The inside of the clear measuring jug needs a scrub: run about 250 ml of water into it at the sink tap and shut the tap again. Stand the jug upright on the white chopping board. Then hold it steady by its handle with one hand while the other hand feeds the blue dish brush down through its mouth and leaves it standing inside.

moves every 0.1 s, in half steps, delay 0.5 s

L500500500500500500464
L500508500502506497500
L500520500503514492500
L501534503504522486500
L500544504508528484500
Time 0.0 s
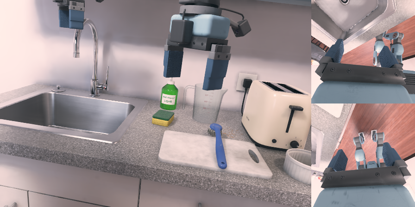C517 R517519355500600500559500419094e565487268 L434502437500600500559500419094e334451427

L499548502509530482500
L502546501507532481500
L503546499507532481500e497690491
L503548499507532481500e499668476
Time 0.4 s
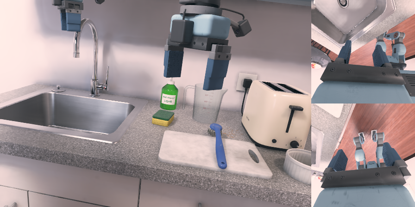C517 R517519355500600500559500419094e565487268 L434504437504600502553499415058e333455427

L502548501509532482500
L504546500509530482500
L524542503509528482500
L555538511508526484500
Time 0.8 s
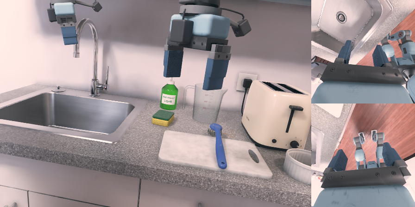C517 R517519355500600500559500419094e565488268 L434515438519598505531498405058e327483428

L571526515505520489500e528460534
L564510515e540472538
L555500514e558526525
L556498512499500497500e574568514
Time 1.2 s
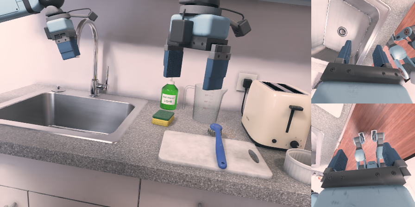C517 R517519355500600500559500419094e565487268 L435525438534594504508502400058e326514421

L575500517e597576515
L596500521e620564520
L609498522500502500500
L610496521
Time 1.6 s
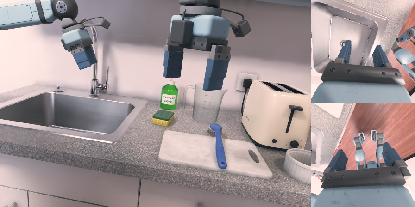C517 R517519355500600500559500419094e565487268 L450530441541591503496505400058e336514427

L609496522501500498500
L608498524
L606500523501500498500
L605500525
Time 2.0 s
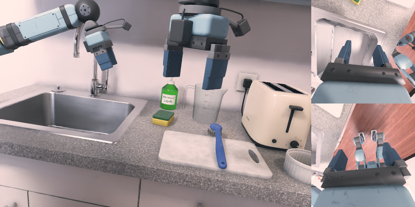C517 R517519355500600500559500419094e565487268 L467530445542591502496505400058e353526430

L607502526501500498500
L607504526
L605508525501502498500
L605512525
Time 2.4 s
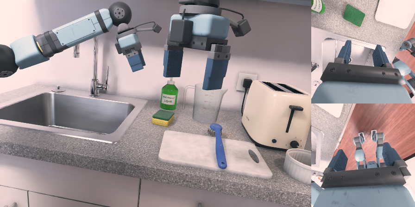C517 R517519355500600500559500419094e565487268 L494529451542591502494505400058e387532433

L605516525502500497500
L605520525502500497500
L603524525
L600524526501500498500
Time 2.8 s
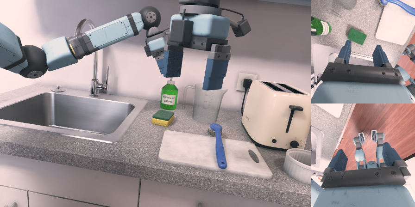C517 R517519355500600500559500419094e565487268 L515530455542591502493505400058e405530431

L583520522
L560516517501500498500
L531512511
hold
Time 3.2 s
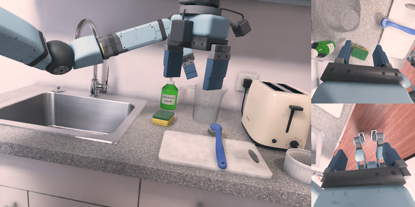C517 R517519355500600500559500419094e565487268 L539533460543590502492506401058e427524427

hold
hold
hold
hold
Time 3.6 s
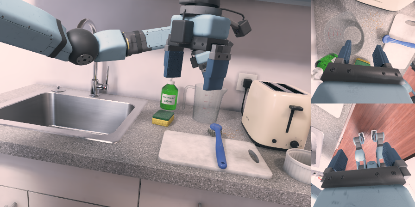C517 R517519355500600500559500419094e565487268 L556536464543590502490506401058e447514419

hold
L498502503
hold
hold
hold
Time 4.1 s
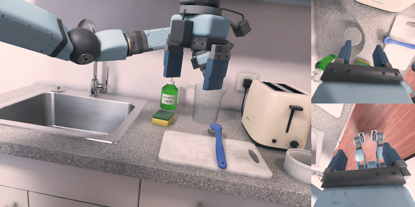C517 R517519355500600500559500419094e565487268 L556537465544590502491507401058e448513419

L507522497
L512544496501500498476
L517552496
L516548501
L514542500
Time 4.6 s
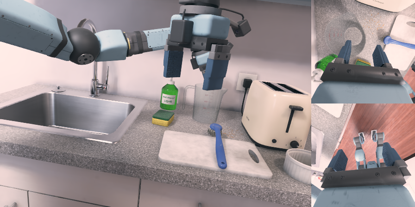C517 R517519355500600500559500419094e565487268 L555537465544590502491507401058e448513419

L513532499
L507516500
hold
L499500502
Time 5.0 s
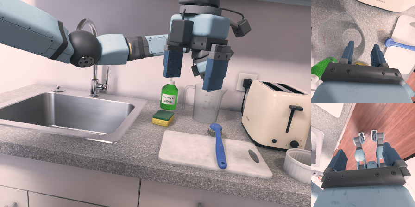C517 R517519355500600500559500419094e565487268 L558546464544590502491507401034e451515415

L499500502500500500466
L500500500
hold
hold
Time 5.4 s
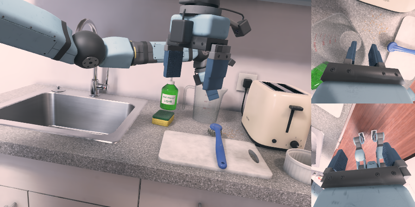C517 R517519355500600500559500419094e565487268 L560552464544590502491507401034e453514413

L500496500
L496476500
L491454499
L487450499
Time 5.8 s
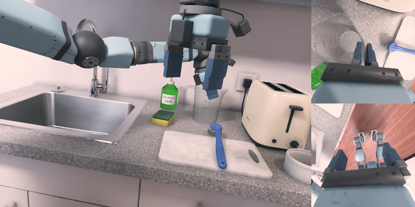C517 R517519355500600500559500419094e565487268 L560552464544590502491507401009e453514413

L485458497500500500500
L489476498
L497492498
hold
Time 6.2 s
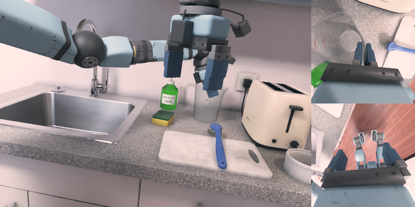C517 R517519355500600500559500419094e565487268 L560549464544590502491507401009e452514414

hold
L500498500
hold
L487496499500496500500
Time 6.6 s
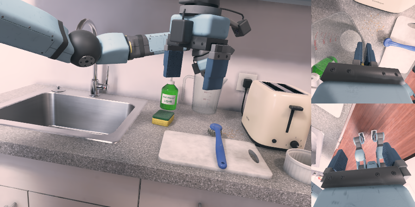C517 R517519355500600500559500419094e565487268 L557541464544590502491507401009e449514417

L462490492500490500500
L433486490500484500500e422548536
L410484488500478500500e404552538
L399486487500476500500e397550534
L396488488500478500500e398542530
L396492492500480500500
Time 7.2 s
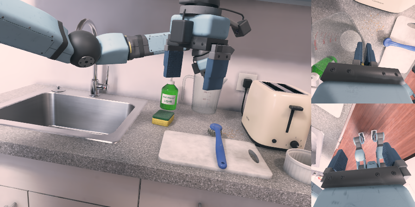C517 R517519355500600500559500419094e565487268 L555541463544590503494506400009e444518419

L394496499500480500500
L395500504500480500500
L396504507500482500500
L395506509499482502500
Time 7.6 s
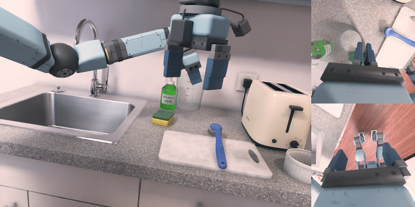C517 R517519355500600500559500419094e565487268 L538538461543590510508507401009e428526425

L394506510499484502500
L394510510500484500500
L395516511500482500500
L398524511502484501500
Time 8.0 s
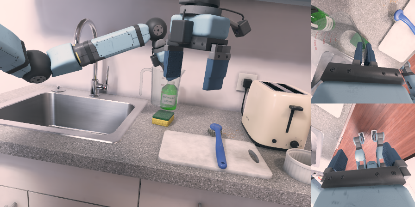C517 R517519355500600500559500419094e565488268 L516537460542589517524507403009e406533429

L403536511501484503500
L410550514499484502500
L419562515500484500500
L425572514500486500500
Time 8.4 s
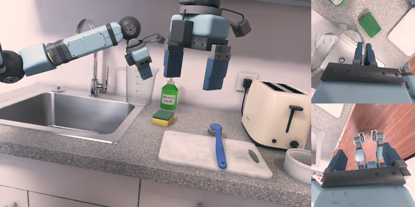C517 R517519355500600500559500419094e565488268 L489539462539589522538506408009e378535430

L430578512502488501500
L433578512501488503500
L432576513499488502500
L428572516500490500500
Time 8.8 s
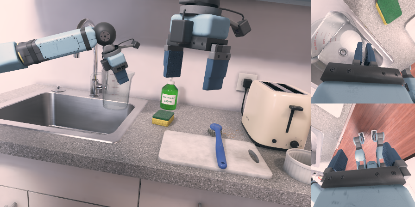C517 R517519355500600500559500419094e565488268 L471547464536590526547506412009e362534428

L425570514502490501500
L426568512502492501500
L433570512500494500500
L451566509499496502500
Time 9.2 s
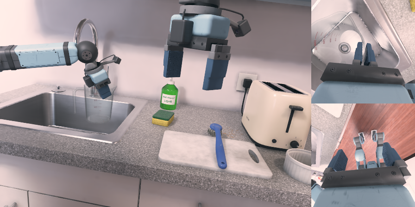C517 R517519355500600500559500419094e565488268 L455564467533590530556507417009e345533423

L477556502501498503500
L496542500
L501530498
L500518500
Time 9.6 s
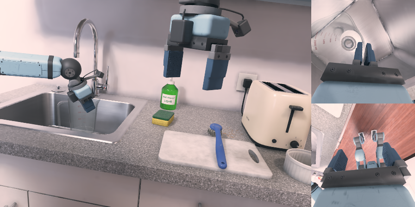C517 R517519355500600500559500419094e565488268 L439580470531589532562507421009e332529418

hold
hold
hold
L500502500
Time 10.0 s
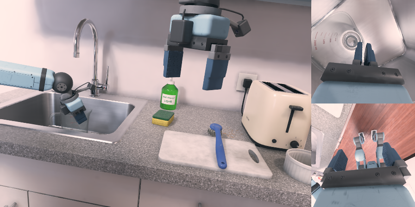C517 R517519355500600500559500419094e565488268 L433593471530590532563507423009e330532414

L500502500500500500531
hold
hold
hold
L498494499
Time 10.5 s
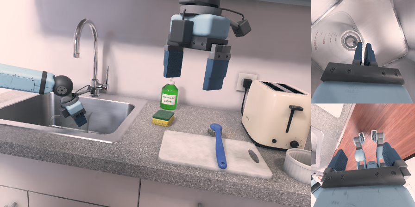C517 R517519355500600500559500419094e565488268 L433594471530590532563507423009e330532414

L494472494
L491448487
L491428470499500502500
L494420461500502504497
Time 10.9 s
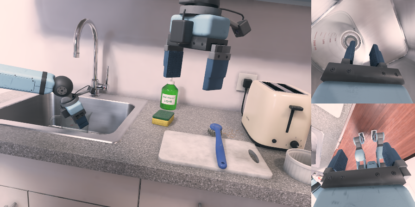C517 R517519355500600500559500419094e565488268 L433595471530590532563507423040e330533414

L508434472499506513497
L521456497498510522500
L530476527498514529500
L532488547497516531500
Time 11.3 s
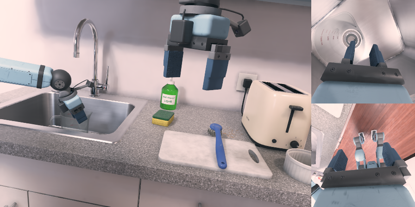C517 R517519355500600500559500419094e565488268 L431584468530590532563507423040e326525416

L535490553497516531500
L535488553498514532500
L535488553497514534500
L534490555497516534500
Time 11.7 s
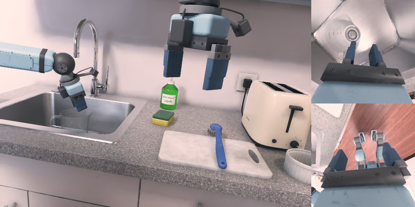C517 R517519355500600500559500419094e565488268 L435574467518594530555515418037e332521422

L534488555498516532500
L532488554498516532500
L532488554498516532500
L532486554498516532500
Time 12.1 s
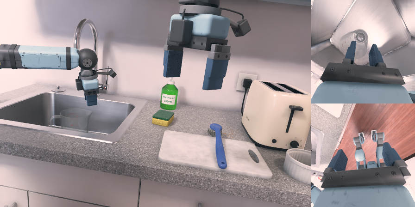C517 R517519355500600500559500419094e565488268 L442571479497597526540525412037e351529428

L527486551498514532500
L522486547499514531500
L517484544499516531500
L514480542500516533500
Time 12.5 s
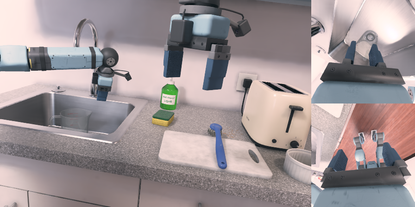C517 R517519355500600500559500419094e565488268 L449569489479594525524530408037e367530432

L508478536500516533500
L503478533498516532500
L499476531498516532500
L496474528498516532500
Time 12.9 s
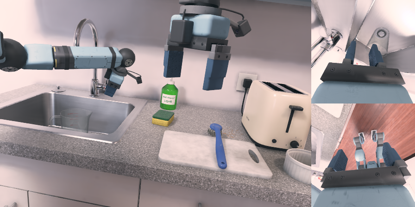C517 R517519355500600500559500419094e565488268 L455565501457586527503532405037e390525436

L494474527498516532500
L493472526498516532500
L493472526498516532500
L494472527498516532500
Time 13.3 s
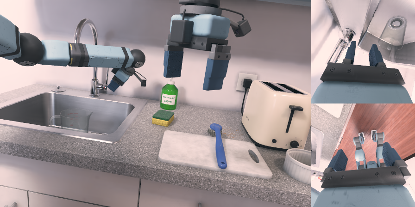C517 R517519355500600500559500419094e565488268 L456560509440574532484528405037e401520437

L494472527498516532500
L495472526497516534500
L497472527498516532500
L498474525498514529500
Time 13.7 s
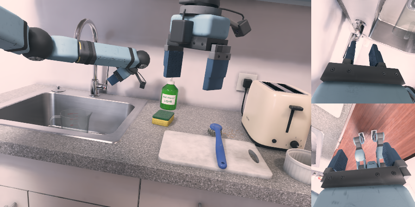C517 R517519355500600500559500419094e565488268 L454554514430560538469522408037e406516437

L497478519498510525500
L499486513498508518500
L500494507
L499498502
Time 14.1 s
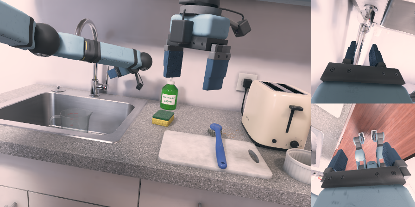C517 R517519355500600500559500419094e565488268 L453548520422542546453510412037e412513437

hold
hold
hold
hold
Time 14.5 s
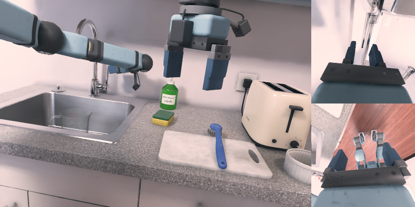C517 R517519355500600500559500419094e565488268 L453544524419530551446500416037e415511437

hold
L501500498
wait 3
L486506510500502500493
L471510519
L460514525
L459516523
